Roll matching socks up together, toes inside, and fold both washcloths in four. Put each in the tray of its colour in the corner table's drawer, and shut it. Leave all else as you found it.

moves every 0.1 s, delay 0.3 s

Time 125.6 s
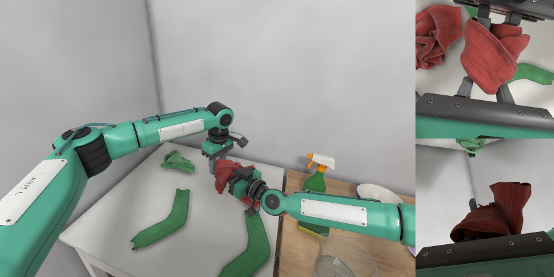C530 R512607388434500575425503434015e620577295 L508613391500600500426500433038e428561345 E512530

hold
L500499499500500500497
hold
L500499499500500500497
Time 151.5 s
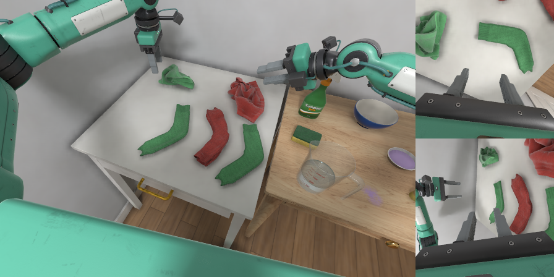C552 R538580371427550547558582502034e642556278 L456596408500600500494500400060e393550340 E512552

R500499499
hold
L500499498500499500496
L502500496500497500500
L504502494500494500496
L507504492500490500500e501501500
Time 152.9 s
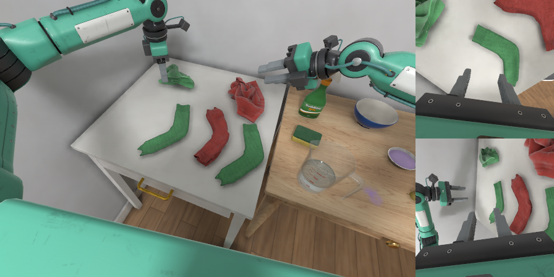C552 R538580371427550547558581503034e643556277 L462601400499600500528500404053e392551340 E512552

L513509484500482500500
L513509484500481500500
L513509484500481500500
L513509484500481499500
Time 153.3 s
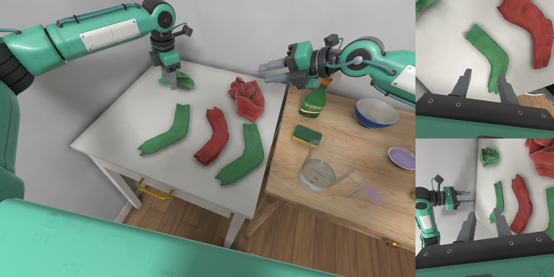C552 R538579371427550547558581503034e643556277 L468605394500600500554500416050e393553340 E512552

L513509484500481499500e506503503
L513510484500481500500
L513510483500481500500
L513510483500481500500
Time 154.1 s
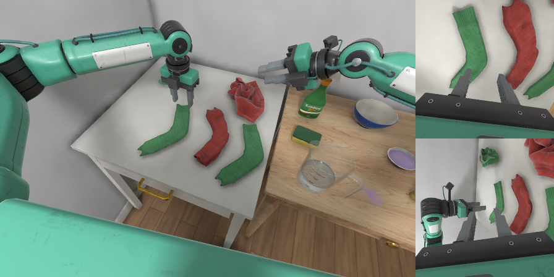C552 R538580371427550547558581503034e643556277 L479614381500600500591500458050e395558341 E512552

L510511483500481500500e505505502
L510511483500481500500
L511510483501481499500
L510511483500481500500
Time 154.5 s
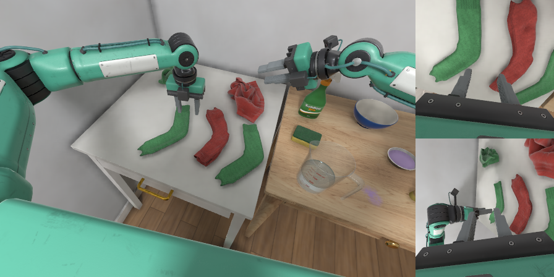C552 R538580371427550547558581503034e643556277 L483619374500600500599500485050e397561342 E512552

L510511483500481500500
L510511483500481500500
L510510483500481500500
L510510483500481500500
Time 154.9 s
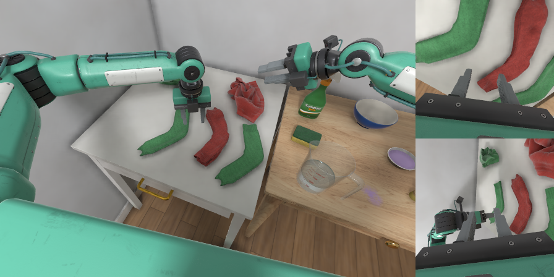C552 R538580371427550547558581503034e643556277 L488624367500600500599500513050e399564343 E512552

L510511483500481500500e507507502
L510512484500482500500
L510514484501481500500
L510518484501481499500
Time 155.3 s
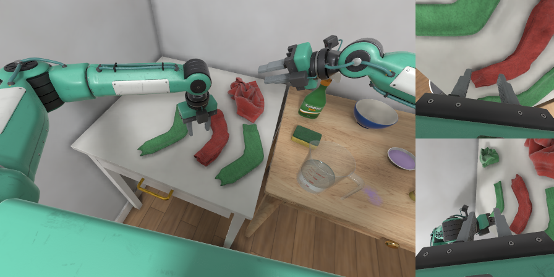C552 R538580371427550547558581503034e643556277 L492629360500600500592500540050e402568343 E512552

L509522485500482499500
L507524488500486500500
L504523493500490500500
L502518496500494500500
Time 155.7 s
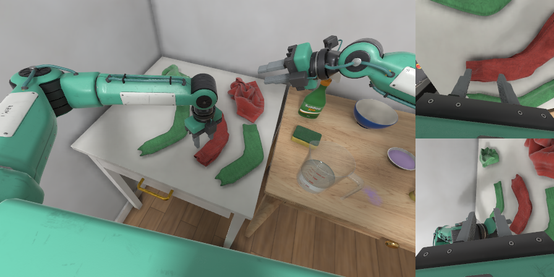C552 R538580371427550547558581503034e642556277 L496636354500600501577500564050e405572344 E512552

L501513496500496500500e503505500
hold
hold
L500499500
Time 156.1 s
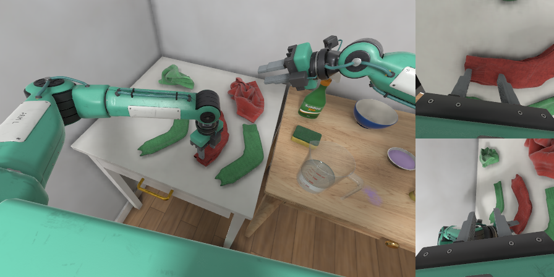C552 R538580371427550547558581503034e642556277 L499646350500600500565500576050e407579343 E512552

hold
hold
L500501499
L500502499
L499503499
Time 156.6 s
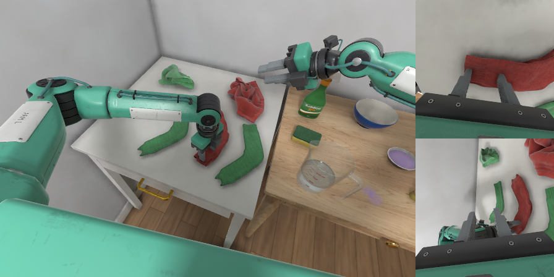C552 R538580371427550547558581503034e642556277 L499647350500600500564500577050e408579343 E512552

L499502499
L499502499
L500503499
L500503499
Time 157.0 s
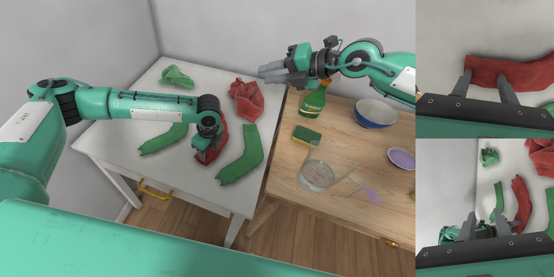C552 R538580371427550547558581503034e642556277 L499648350500600500564500577050e408579343 E512552

L500503499
L499503499
hold
L499502499
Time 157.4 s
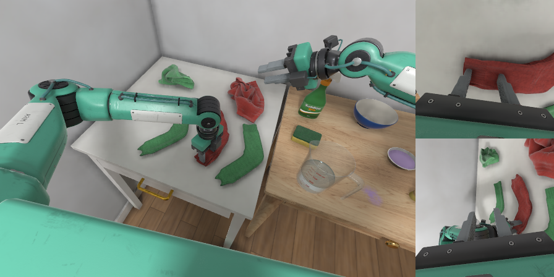C552 R538580371427550547558581503034e642556277 L499650350500600500564500577050e408580343 E512552

L499503499
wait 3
L499502499500500500494
hold
L499503499500500500494
hold
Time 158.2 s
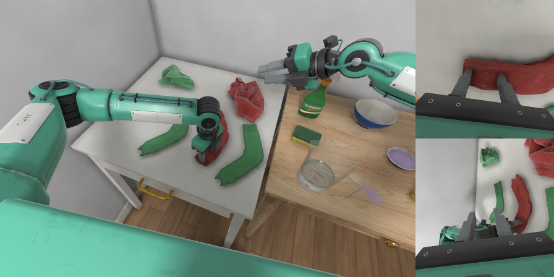C552 R538580371427550547558581503034e642556278 L499650350500600500564500577050e408580343 E512552

L499502499500500500494
hold
L500502499500500500494
hold
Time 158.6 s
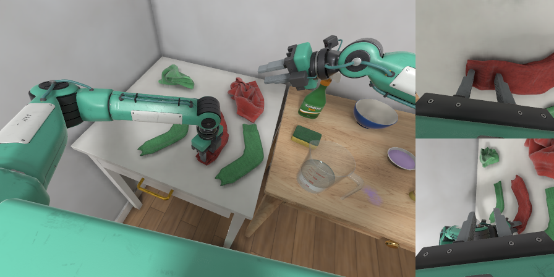C552 R538580371427550547558581503034e642556278 L499650350500600500564500577039e408580343 E512552

L499503499500500499494
hold
L499502499500500500494
hold
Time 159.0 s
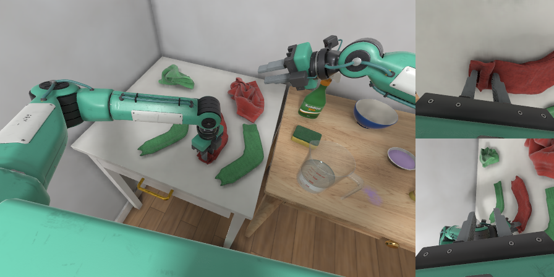C552 R538580371427550547558581503034e642556278 L499650350500600500564500577027e408580343 E512552

L499503499500500500494
hold
L499502499500500500496
hold
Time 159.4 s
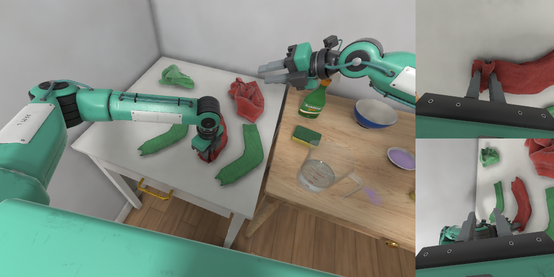C552 R538580371427550547558581503034e642556278 L499650350500600500564500577017e408580343 E512552

L499503499500500500497
hold
hold
L499502499
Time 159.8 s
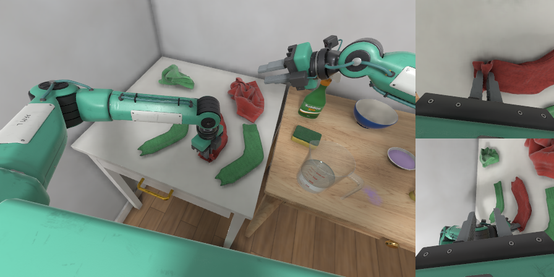C552 R538580371427550547558581503034e642556278 L499650350500600500564500577008e408580343 E512552

hold
hold
L499503499
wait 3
L499502499
hold
hold
L499503499
hold
hold
L499497501
L500490505500501500500
L500480509
L501471512501501500500
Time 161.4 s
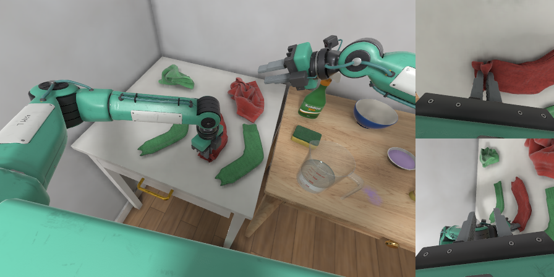C552 R538580371427550547558581503034e642556278 L499650350500600500564500577007e408580343 E512552

L502463516501502500500
L502459519e504477506
L502456520500502500500
L502455520501503500500
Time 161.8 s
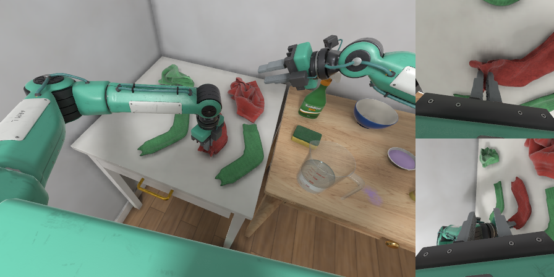C552 R538580371427550547558581503034e642556277 L499641354500600500565500576007e408577344 E512552

L502455519501504500500
L501455519501504500500
L501455519503505499500e503477503
L500455519504507499500e502477502
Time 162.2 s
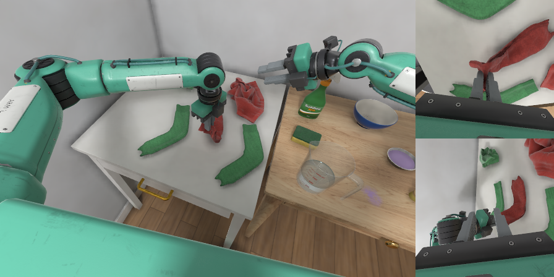C552 R538580371427550547558581503034e642556277 L501623363500600501568499573007e409568346 E512552

L500454518504510499500e503477502
L500454517505512498500e502478501
L500453516507515498500e501479500
L499452515508517498500e500477499
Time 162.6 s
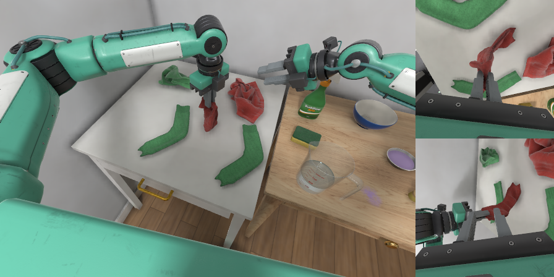C552 R538581371427550547558581503034e642557277 L501604372502600505574496567007e411559347 E512552

L499455513509520499500
L499457510510523501500
L498463507510525502500
L498468504509525503500
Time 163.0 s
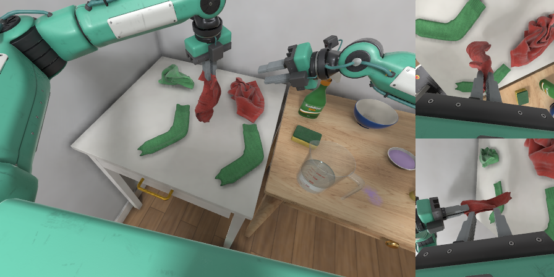C552 R538580371427550547558581503034e642556277 L501583379507599514587487547007e410548347 E512552

L499471502509525504500
L499472501509525504500
L499473501509525504500e497487497
L499474501509525505500e497488497
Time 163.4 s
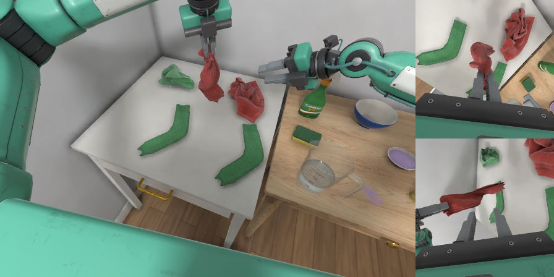C552 R538580371427550547558581503034e643556277 L501568382511596524598486511007e409540346 E512552

L499473501510524505500e497489497
L500473501509524504500e497491497
L500472501509525504500e495491496
L499473500510525505500
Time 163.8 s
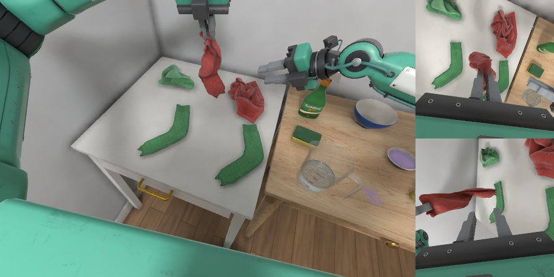C552 R538580371427550547558581503034e643556277 L501557383515593533596494473006e407535344 E512552

L499472500511524506500
L499472500512523507500
L499472501513522509500
L499472500514520510500
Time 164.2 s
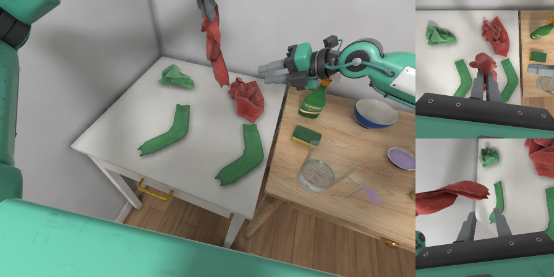C552 R538580371427550547558581503034e643556277 L501546383522589539580506441006e405531343 E512552

L499473500515519510500
L498473500516519510500
L498473501516519510500
L498472501516519510500e495489494
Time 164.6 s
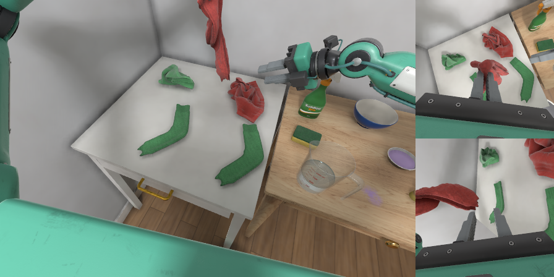C552 R538580371427550547558581503034e643556277 L501534384525584549557529423006e404526341 E512552

L499472500516519510500e494490494
L499471499516519510500e494491494
L499472500516519511500
L500472500516519511500
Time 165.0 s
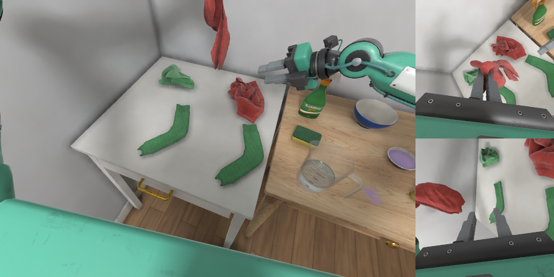C552 R538580371427550547558581503034e643556277 L500523385529574561528554421006e402522339 E512552

L500472499516519510500
L500472499516518510500
L499475499514516509500
L500480499512513507500
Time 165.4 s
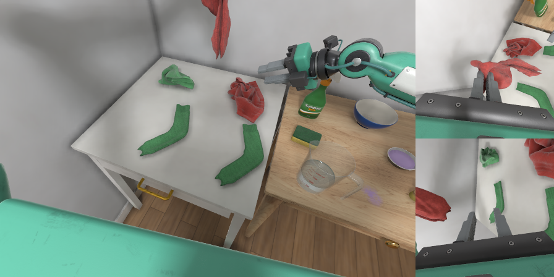C552 R538580371427550547558581503034e643556277 L500511385536564568497574432006e400518336 E512552

L500485499509510505500
L500489498506508504500
L500494498503504502500
hold
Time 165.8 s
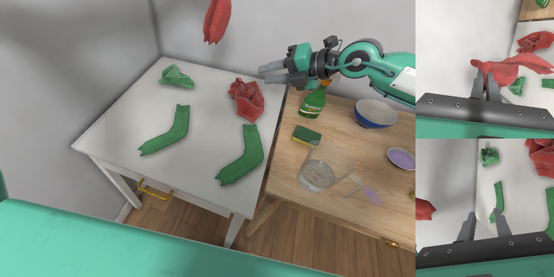C552 R538580371427550547558581503034e643556278 L500502385544555571475584451006e397517335 E512552

L500499499501500500500
hold
hold
E500494
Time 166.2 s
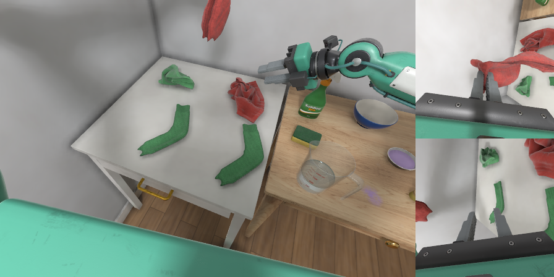C552 R538580371427550547558581503034e643556277 L500500385547553571471585456006e396517334 E512552

E500474
E500446
E500426
E500427
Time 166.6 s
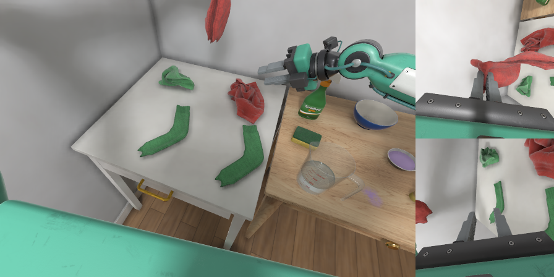C551 R538580371427550547558581503034e643556277 L500500385547553571471585456006e396517334 E512551

E500449
hold
hold
hold
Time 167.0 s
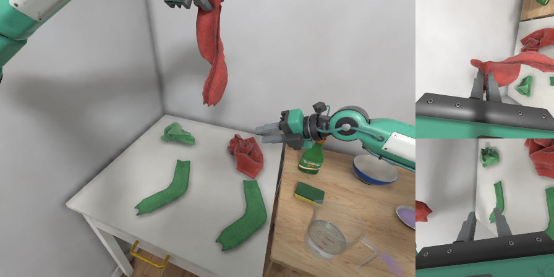C535 R538586367427550547558581503034e642562274 L500505381546553571471585456006e396523330 E512535

hold
hold
hold
hold
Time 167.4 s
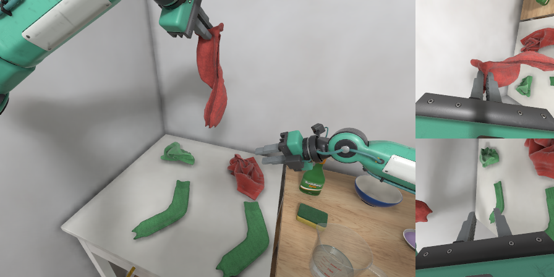C532 R538587366427550547558581503034e642563273 L500506380546553571471585456006e396524330 E512532

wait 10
R498496499502500499540 L499499499500499500500
R497493499504499497540 L499499500501497501500
R495490498506498495538 L499499500502494501500
R493488498508498494500 L499498500502493501500
R492484498511497492500 L499498501502491501500
R490482498512496491500 L499499502503489502500e511489500
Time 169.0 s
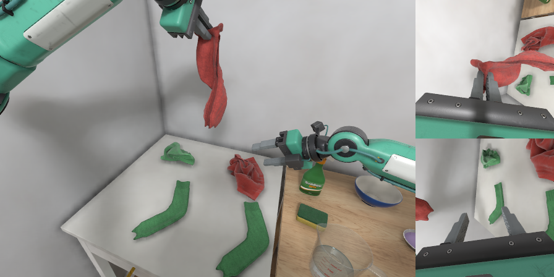C532 R537585366428551548560580506074e642562273 L500507381544553573472585456006e396524330 E512532

R489480498513496491500 L499499502503488502500
R489480498513496490500e495484506 L499498502503488502500
R490479498513496490500e494483506 L499499502503489502500
R490480498513496490500e494485506 L499499502503489502500
